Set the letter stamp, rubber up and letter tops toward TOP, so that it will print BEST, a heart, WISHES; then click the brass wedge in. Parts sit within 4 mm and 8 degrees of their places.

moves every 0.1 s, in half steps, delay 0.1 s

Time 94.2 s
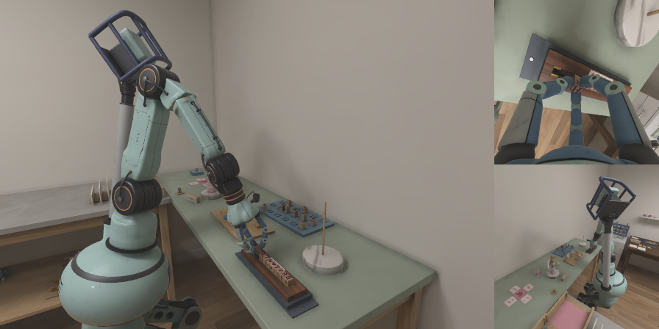C513 R507599418537593494540478411014t500486646i513507647m485507646e433480457

R497508499495500504500
R497504499495500512500
R504502503490500520500
R510504502485500528500
R512506501485500528500
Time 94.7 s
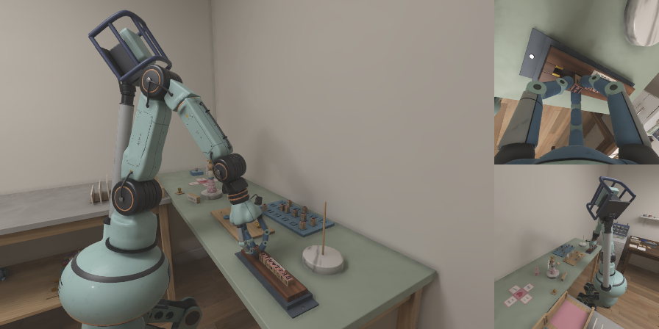C513 R508601419527595487543476413014t500486646i513507647m485507646e435481457

R513506498487500524500
R512506492490500516500
R510506488494500510500
R508504489
R505502493501500502500
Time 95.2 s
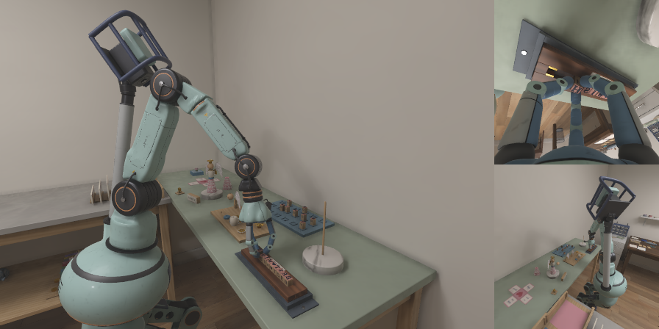C513 R510603417511597478547476415014t500486646i513507646m485507646e443484455

R501502497512500507500
R499504498524500513500
R500504500518500509500
R500500500508500503500t500502500i493497497m508499498
hold
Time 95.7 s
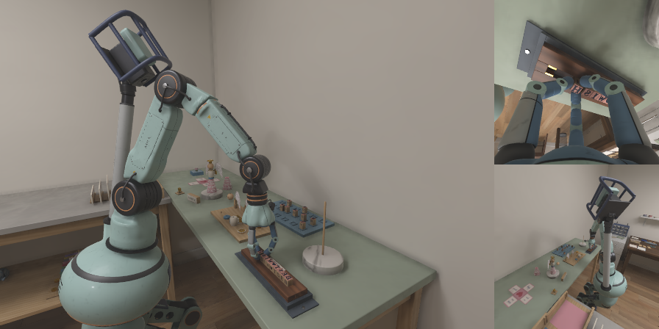C513 R510604417505599490549489413014t500486646i513507646m485507646e447486452

R500500500
Rt500501499i494498497m505499497
Ri498499499m502499499
Rt500499500i501501500m499500500
Rt500497500i503502500m497502500
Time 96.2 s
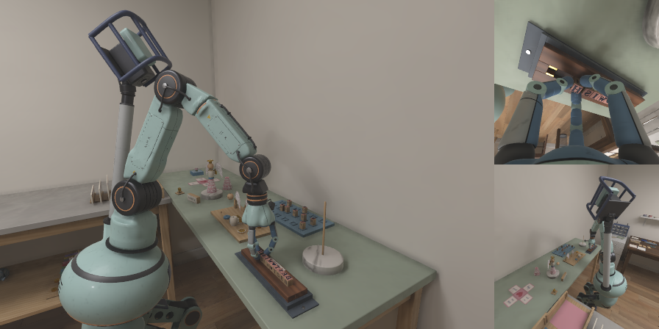C513 R510604417505599490549489413015t500485646i514507647m485508647e448486452

Rt500496500i503502500m496502500
Rm497502500
Rt500497500i502502500m499501500
hold
R500498500
R500488500m501500500
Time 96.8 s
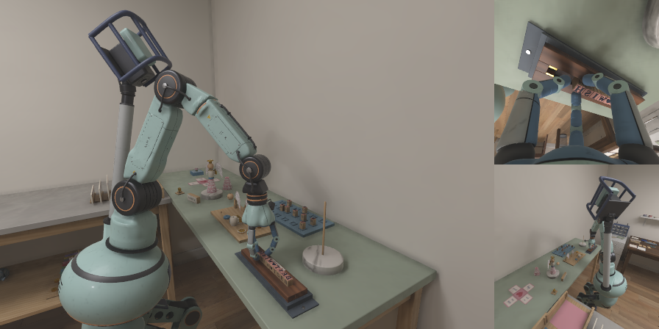C513 R510604417505599490549489413024t500481646i517510647m482510647e447486452

R500476500t500498501i501501500m500501500
R499456503499500494500
R502436508497500486500
R501420530498498474500t500499500
R507414555498494463500
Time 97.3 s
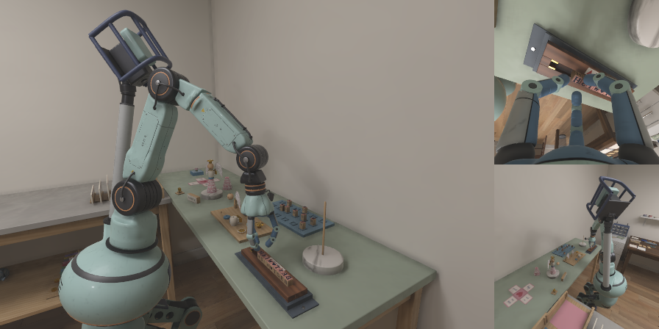C513 R511594418510599489548486413027t500479647i518511647m482511647e440483455

R510434584500492460500
R513464605507490463500
R518486614510486471500
R517498616512484479500
R515502617513484489500
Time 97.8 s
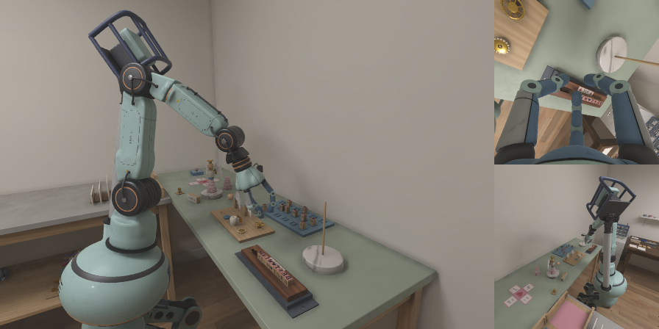C513 R514580438540591493547473416027t500478647i519511647m482511647e416478463

R515502622511484495500
R513502623511484495500
R510502622513484494500
R510500620511484495500
R509502623511484499500
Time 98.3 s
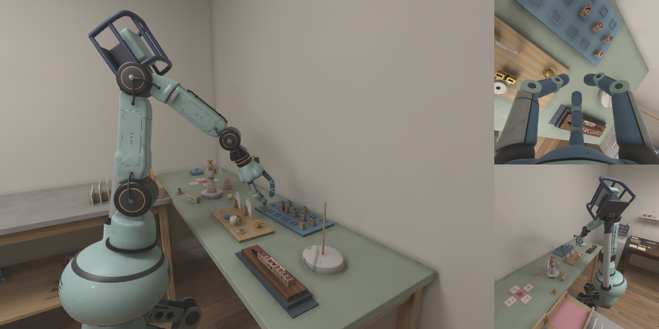C513 R518580470548587507556475421027t500478647i519511647m482511647e415477460

R508504625508486507500
R506508622503486519500
R507524615492486533500
R506542599482486545500
R507554570479488548500
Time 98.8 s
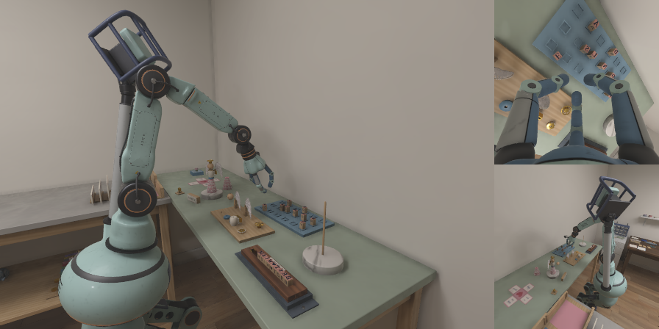C513 R519582505536592516569485429027t500478647i519511647m482511647e429480463

R505556538479490544500
R503542516483494533500
R503526505488496521500
hold
R500504500499500503500
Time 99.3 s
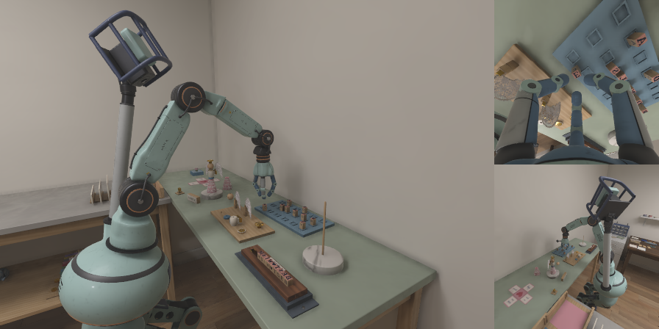C513 R519594515502600500577499436027t500478647i519511647m482511647e451491477

hold
hold
R504512498
R504526498
R504532498
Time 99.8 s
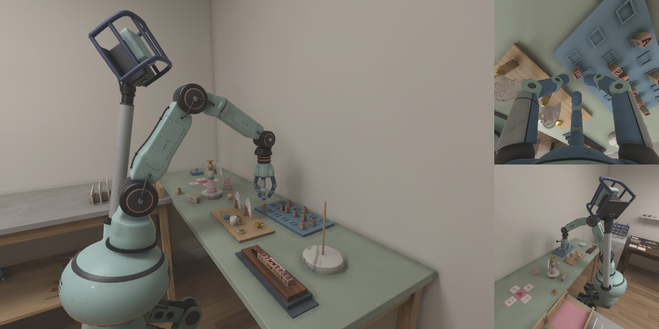C513 R519595515500600500577500436027t500478647i519511647m482511647e452492477

R502530499
R500528500
R500526500
R500520500
R500516500
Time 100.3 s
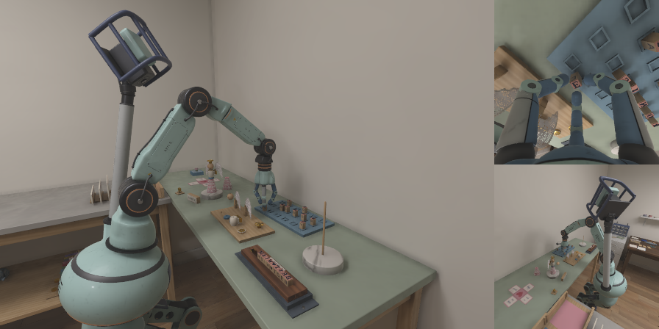C513 R520603515500600500577500436027t500478647i519511647m482511647e456495479

hold
hold
R499500498t500506500i495497500m505497500
hold
Rm505497500
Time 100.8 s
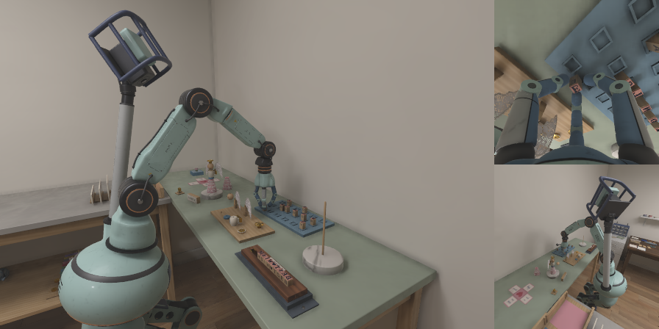C513 R520605515500600500577500436026t500479647i518510647m482510647e456495479

Rt500501499i498499499m502499499
Rt500504498i496497498m505496497
Ri495497497m506496496
Rt500505498m505496497
hold
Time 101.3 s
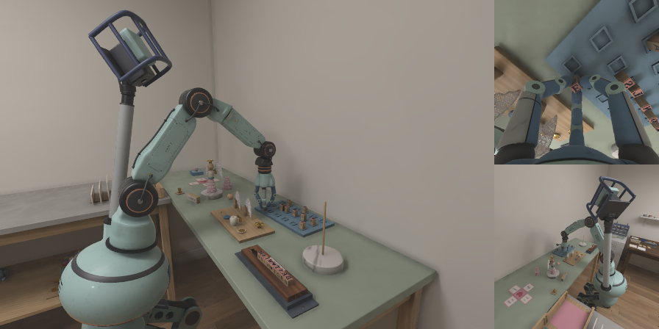C513 R520605515500600500577500436015t500483646i512507646m487508646e456495479

Rt500504499i499499500m503497499
hold
hold
R500488500i498499499
R500472500
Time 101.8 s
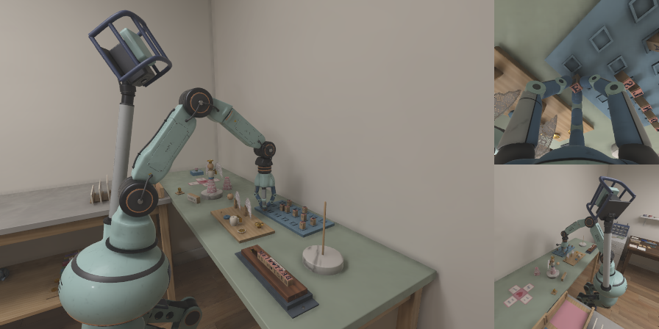C513 R520605515500600500577500436015t500484647i513507646m486509647e456495479

R500450500504500494500
R498432496508498485500
R495408480515492471500
R492396461519486457500
R487410428515476448500m503496498
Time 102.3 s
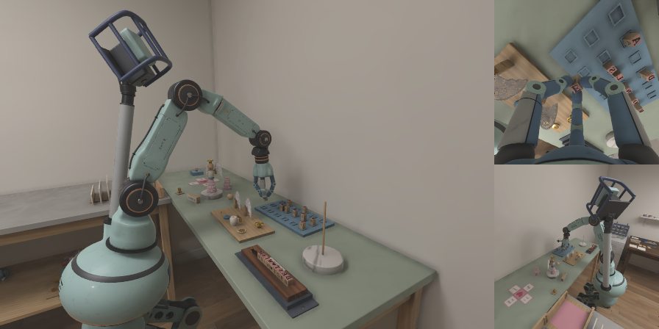C513 R520590513512599506578494438015t500484647i512507646m486509647e445487473

R483438401504466449500
R484470385488458457500
R484490376473454468500
R488500375463452492500t500504498i498498499m503495498
R490500376457452512500i497498498m504495497
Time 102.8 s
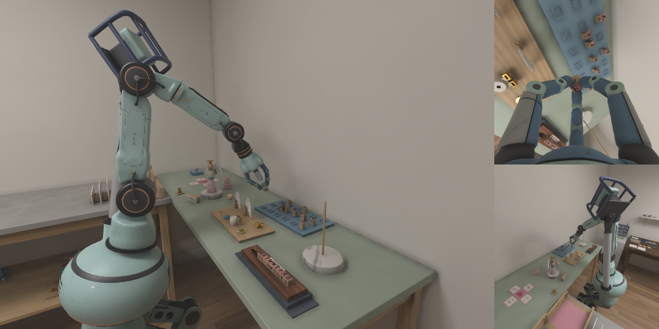C513 R517575490546587516585463462015t500484647i512507646m486508647e415477458

R491500373457452517500
R490500376461452515500
R487502373463450511500t500505498i498498499m504495498
R487504373464448509500
R489514376463448507500
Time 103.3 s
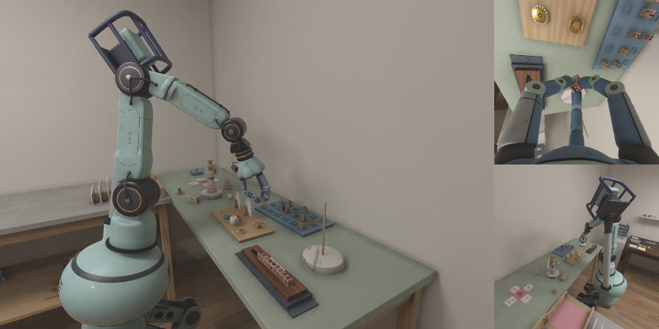C513 R514575456536593503592464517015t500483647i512507645m486508646e414478462

R489530385461450510500
R494558405465450533500
R499582434470452557500
R507584459479456570500
R506570481488464571500
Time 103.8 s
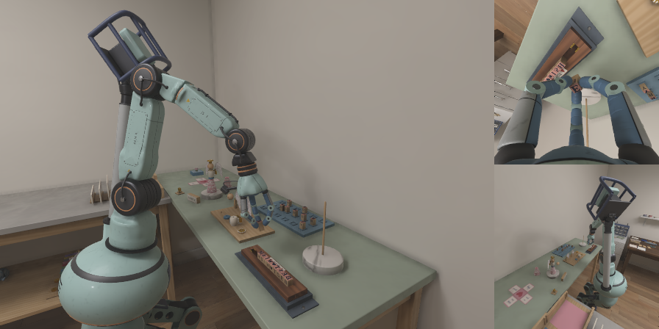C513 R510587425516598486572498569015t500483647i512507645m486508647e431480459

R504546494493478554500
R504528498496488538500
R503512501498494519500t500504499i500499500m502496499
hold
R498500501t500504498m503496498
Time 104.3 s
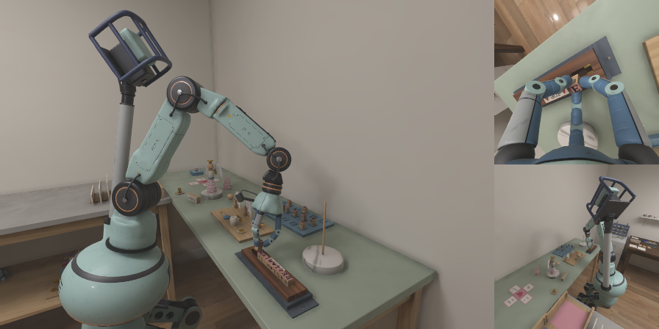C513 R511598423476595479550530581015t500483647i512507645m486508647e456490454

hold
R499502498
R493506499497496499500
R488512499496492497500
R494512501496494497500
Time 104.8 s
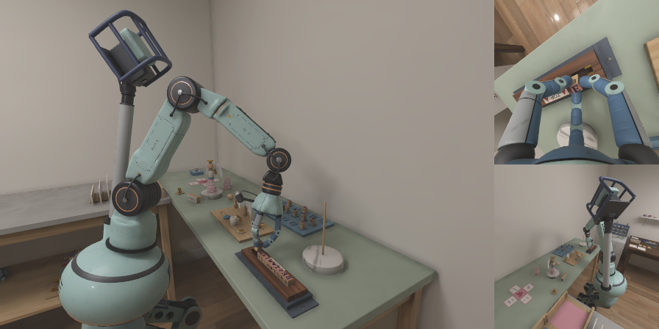C513 R510599422477595478549531581015t500484646i512507646m486508647e455490455

R498512501
R503508501502500495500
R503502501506500490500
R495500498511500481500
R489504496515500472500
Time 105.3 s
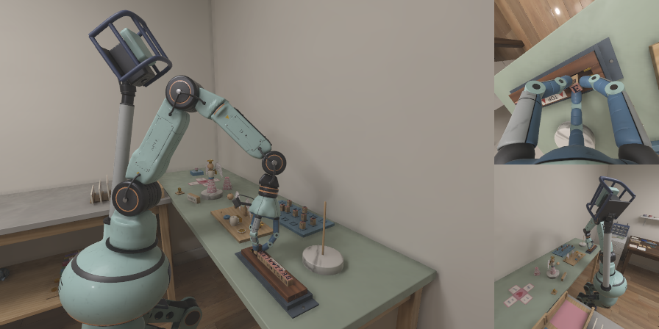C513 R509601423482596478548528583015t500484646i513507646m486508647e454489455

R488506495516500470500
R491508495513500476500
R494510496508500485500
R496510497506500490500
R496506497502500495500
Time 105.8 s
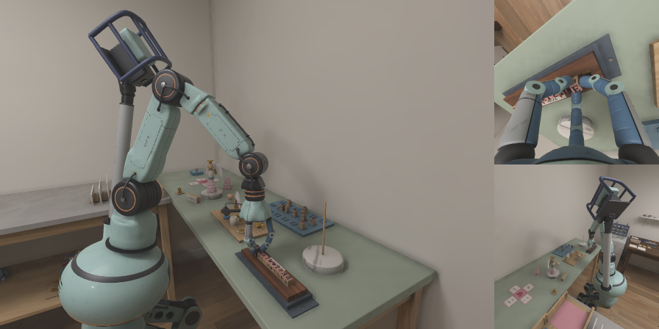C513 R508603422502599489552508585015t500484646i513506646m486508647e445485455

hold
hold
hold
Rt500502499i499500500m502498499
Rt500499500i499500500m500500501
Rt500498500i502501500m498501500
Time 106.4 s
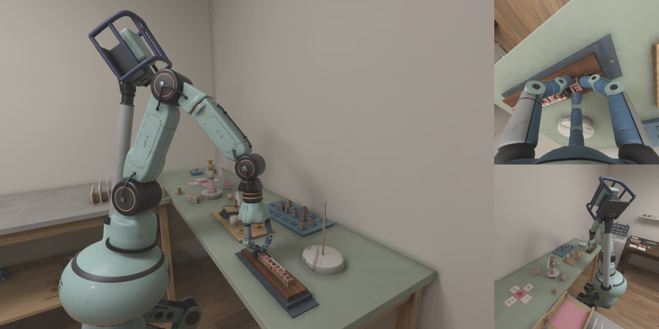C513 R507604421506599490552506585015t500484646i513507646m486508647e444484454

Rt500497500i503502500m497501500
hold
Ri502501500
Ri502501500
Rm500501499
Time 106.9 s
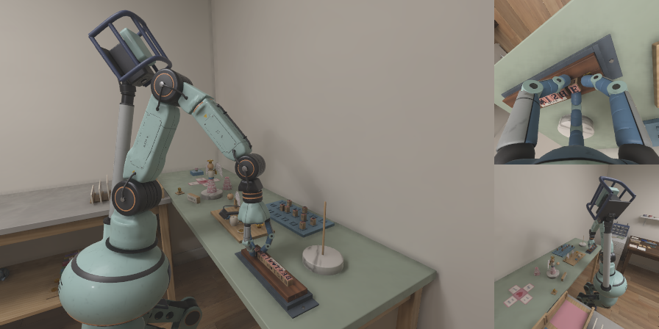C513 R507604421505599490552506585022t500480646i515508646m482509647e444484454

R500494500i502501500
R500484500i501501501
R501466506501500497500t500498500i502502501m498501500
R504448513500500491500
R511446537499498480500
R521456570500496469500
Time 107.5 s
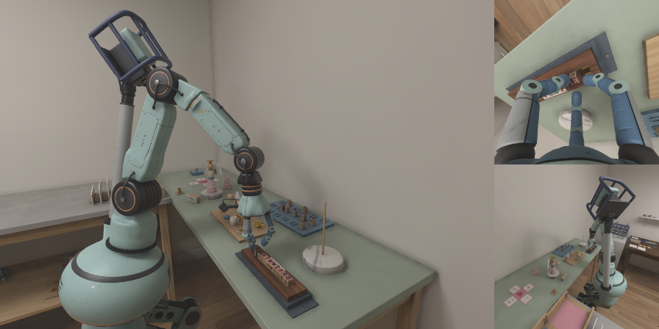C513 R508597423508599490552504585026t500479646i518510647m482511646e439482456

R529472597506496462500i501500500
R535488608511494459500
R538498610514490464500
R537500609514490473500
R539500612514490482500
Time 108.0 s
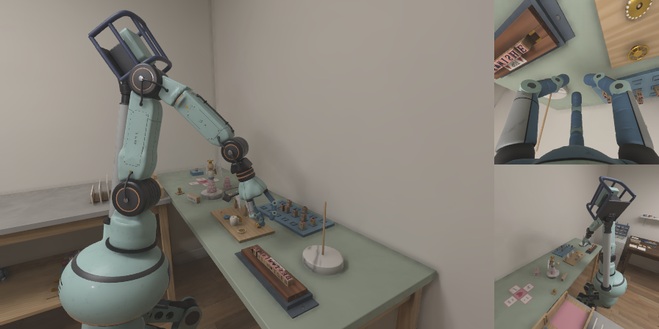C513 R517590447540592497546483587027t500478646i519511647m481511646e424479461

R539500612512490492500
R540502614512490497500
R541502616510490497500
R543500615508490503500
R543500615507490510500
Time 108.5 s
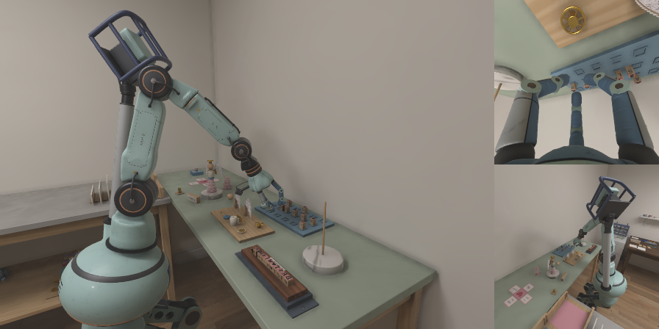C513 R527590477547588509537471588028t500478646i519511647m481511646e431480462

R543502610502490521500
R541504607493490537500
R538508593486492545500
R532514575483494546500
R522518549485496538500
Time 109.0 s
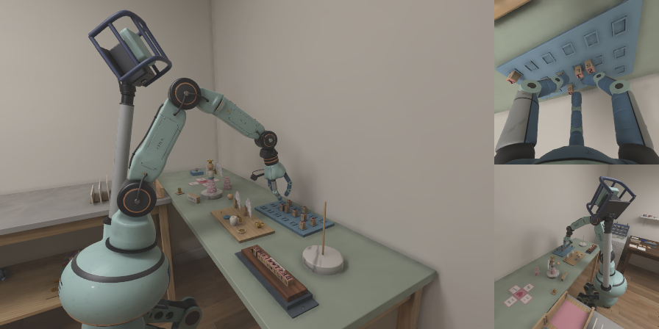C513 R537591506522597509535483592028t500478646i519511647m481511646e451490472

R511516523489498528500
R504512509493498517500
hold
hold
hold
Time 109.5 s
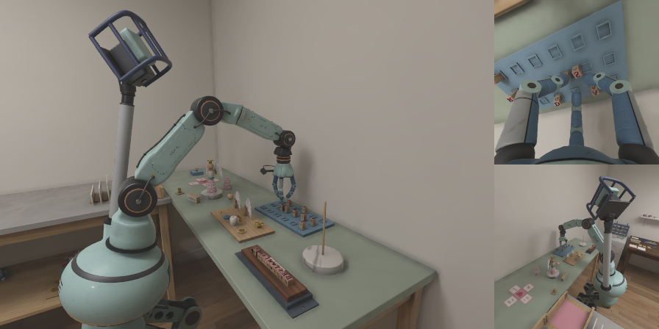C513 R540594513500600500535501594028t500478646i519511647m481511646e465502480

R498512501
R498524501
R499530503
R498530501
R498528501
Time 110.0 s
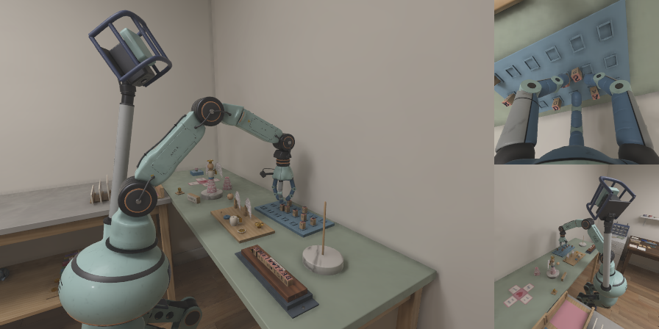C513 R539598514500600500535500594028t500478646i519511647m481511646e466503480

R500524500
R500520500
R500518500
R500510500
hold
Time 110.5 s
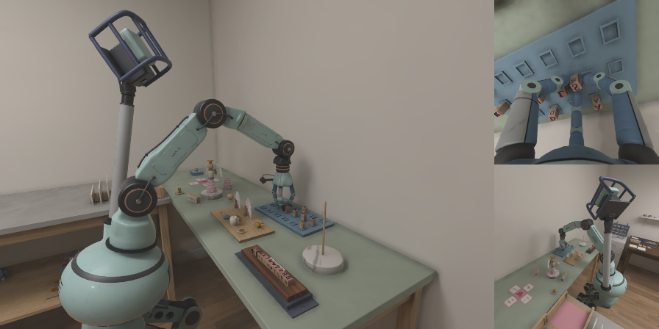C513 R539604514500600500535500594028t500478646i519511647m481511646e468505481

hold
Rt500505500i495498500m504498500
hold
Rt500505500i495497500m504498500
Rt500505500i495497500m504498500
Rm504497500
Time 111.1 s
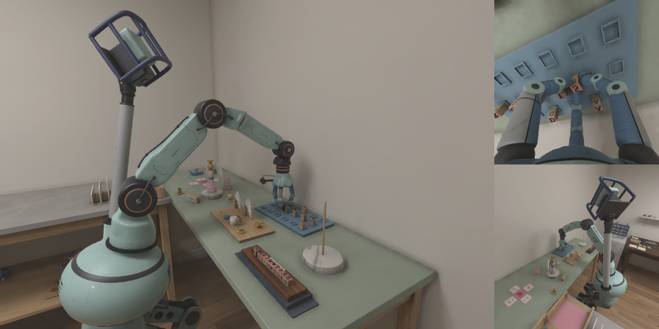C513 R539605514500600500535500594020t500482646i515509647m484509647e468505481

Rt500502499i497498498m503498498
Rt500503498i496497497m506496497
Rt500502498i498498498m504497497
Ri498499499
Rm503497498
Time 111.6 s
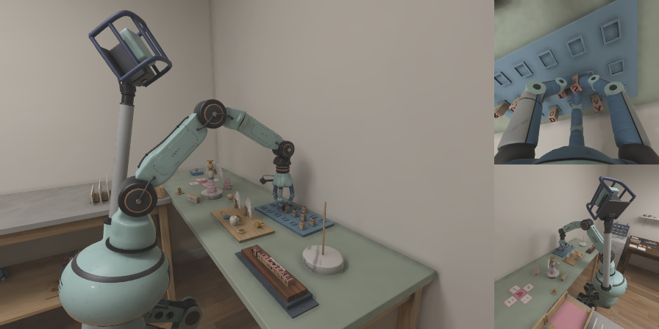C513 R539605514500600500535500594014t500484646i511506646m486509646e468505481

Rt500503499i499501500m502497499
hold
hold
R500488500
R500474500502500499500
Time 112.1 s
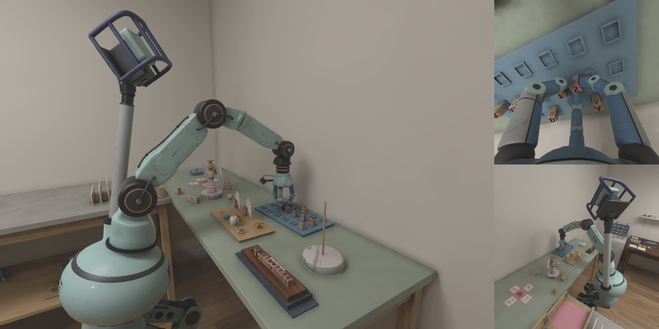C513 R539605514500600500535500594015t500484646i511507646m485509647e468505481

R498454496503500492500
R494442487507500483500
R478446455513502472500
R461458416516502459500
R453476394516502455500i500499500m503496498
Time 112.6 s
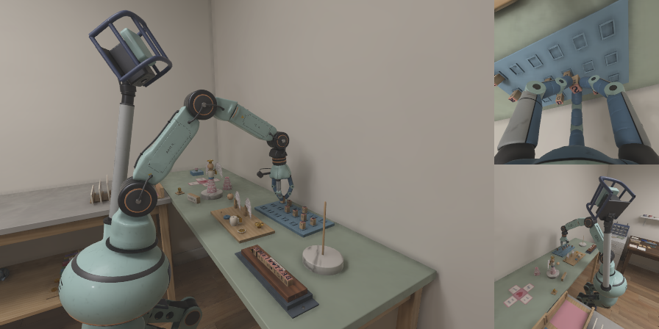C513 R539595512509600504535493593015t500484646i511507646m485509647e457495475

R450492389512504456500
R451502390504508467500
R454502391498510479500t500504498i499499499m504495497
R455502389493510490500i498499499
R455502389490510498500
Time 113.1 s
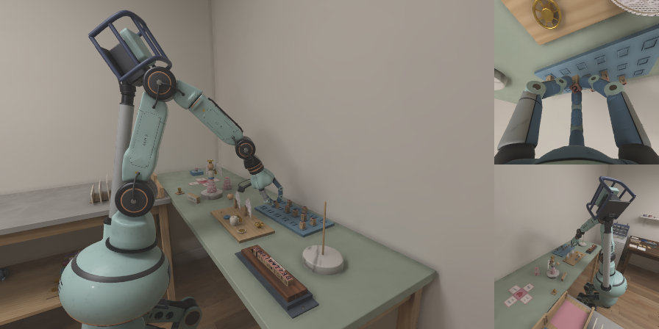C513 R526590481546588512533471590015t500484646i512507646m486508646e431480462

R455502390490510503500
R456502388489510505500
R459502389488510512500
R460502390487510520500
R462508394490510529500
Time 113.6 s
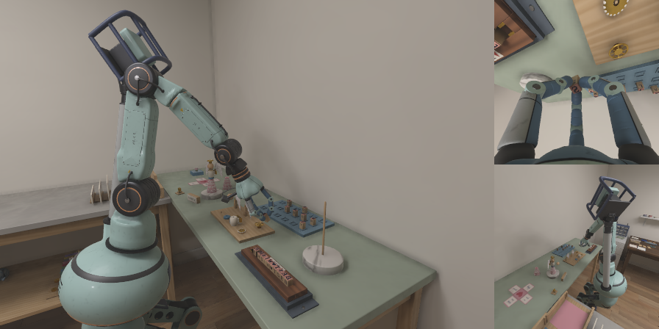C513 R514590450545589500541479589014t500484646i511506646m486508646e421478462

R466516403492510539500
R476528423497508544500
R485536447500506540500
R494532474500506531500
R498522492499504521500
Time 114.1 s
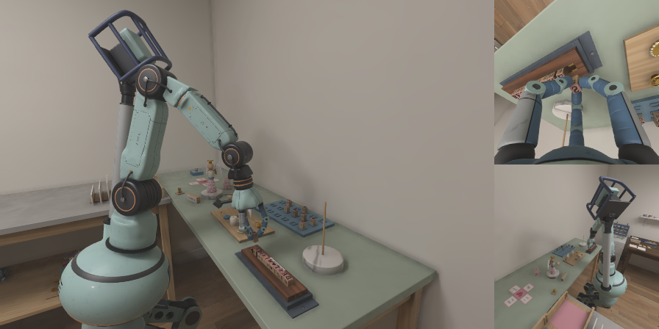C513 R505596428514599494550498586014t500484646i511506646m486508646e433481458

hold
R500504500
hold
hold
R502506495498500501500
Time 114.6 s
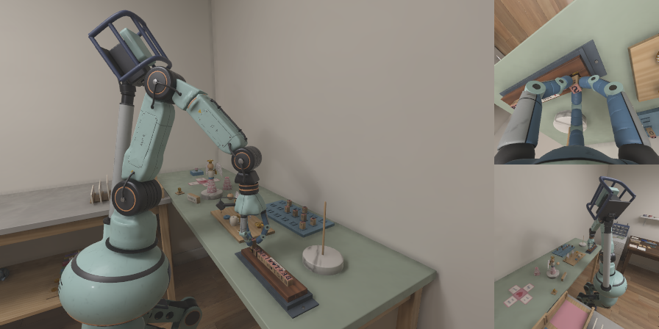C513 R505599427505600493552503585014t500484646i511506646m486508646e439482457

R505512491496500502500
R508510489
R508502489
R505500488
R504500489
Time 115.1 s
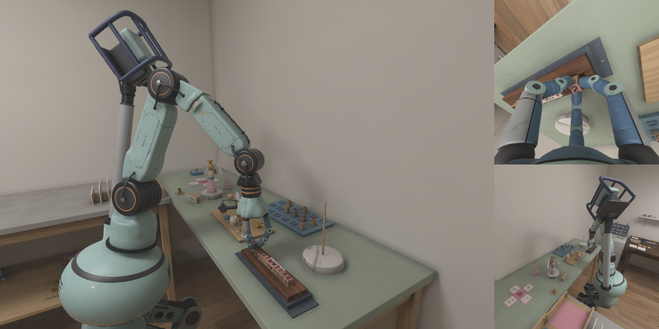C513 R506600424505600492552505585014t500484646i511506646m486508646e441483456

hold
R501500502497498504500
R504496507485498519500
R508494512470498535500
R511498508469500533500
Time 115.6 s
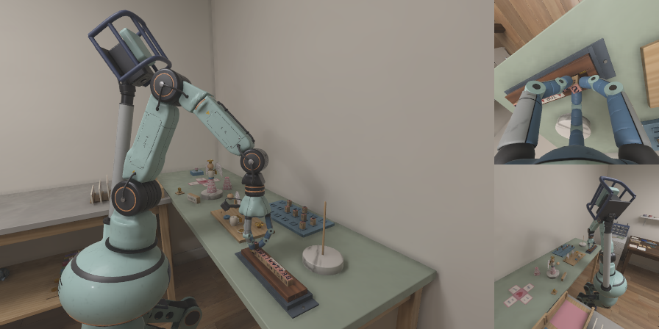C513 R507600424495599485550516585014t500484646i511506646m486508646e444484456

R511502504478500524500
R503506501488500512500
R501510502497500504500
R501508502503500496500
R503504501506500490500
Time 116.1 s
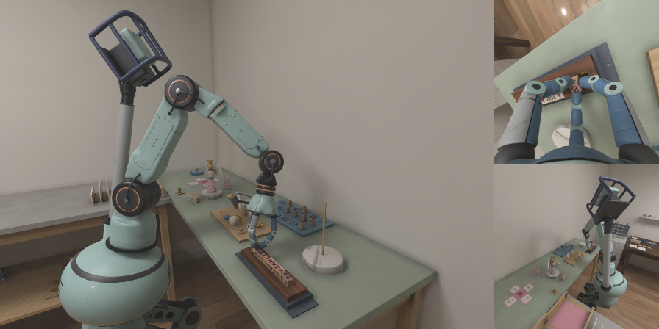C513 R508601425481594472547534582014t500484646i511506646m486508646e453489457

R496502497512498479500
R491504495515500472500i501500500m503496498
R488508495515500472500t500503499m502496499
R490514494513500476500i500499500m503496498
R493516495510500484500t500502500i498499500m504495498
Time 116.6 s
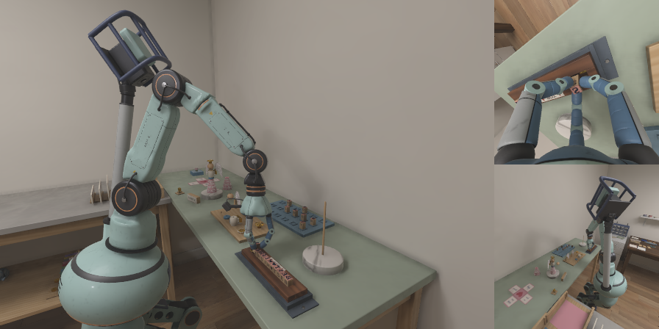C513 R507601424501598482551515585015t500486644i512507646m485509646e444484456

R494520496508500489500i496498498m506496498
hold
R496522502m506495497
hold
hold
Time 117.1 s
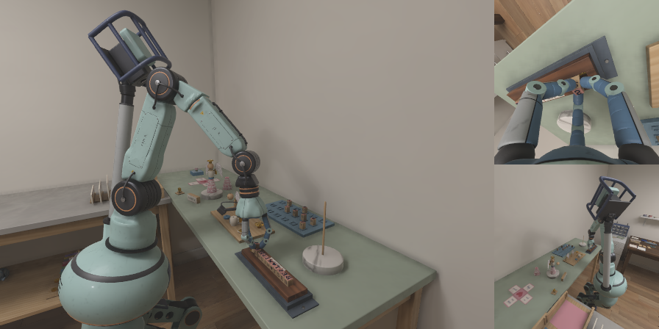C513 R506602424509598485552509585013t500490642i512508646m485513647e440483457

hold
R500510500
R500500500
R501494497
R501492497
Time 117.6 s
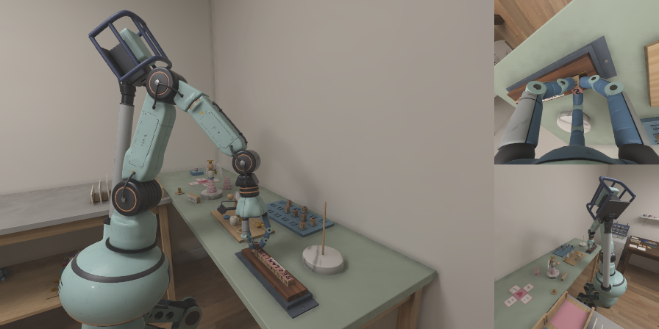C513 R506601424508599485552509585014t500488644i512507646m485512647e440483457

R500490500t500502499i499500500m502497499
R498490501i501500500m501497499
R500494500
Ri501500500
Ri498499499
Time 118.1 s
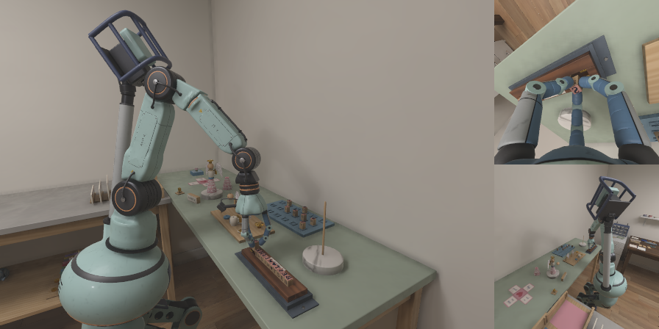C513 R506599424508599486552508585015t500486645i512506645m485510647e438482457

hold
R501500502499500503500
R502502504490500516500
R506504504480502528500
R511504504479502530500i500499500m503498499
